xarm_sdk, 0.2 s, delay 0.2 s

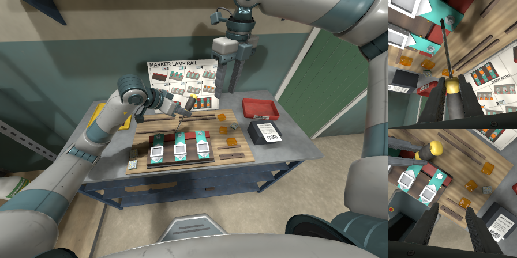R 527 -166 308, 0 2 -100, 43 -90 -1, 54. L 576 -23 177, 37 -59 -71, 79 61 -10, 25. Base. Camera 133 -9 573, 65 -7 -76, -11 -99 0
right.set_servo_cartesian([526.6, -165.5, 308.1, -179.2, -0.6, 25.2])
right.set_gripper_position(358)
left.set_servo_cartesian([575.6, -22.5, 177.4, -171.8, 43.8, 133.5])
left.set_gripper_position(169)
base.move(0.0, 0.0, 0.0)

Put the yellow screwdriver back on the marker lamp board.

right.set_servo_cartesian([519.0, -276.5, 275.4, -179.4, -0.3, 25.2])
left.set_servo_cartesian([584.3, -40.5, 145.2, -178.5, 6.4, 138.2])
left.set_gripper_position(1)
base.move(-0.1, 0.0, 0.0)
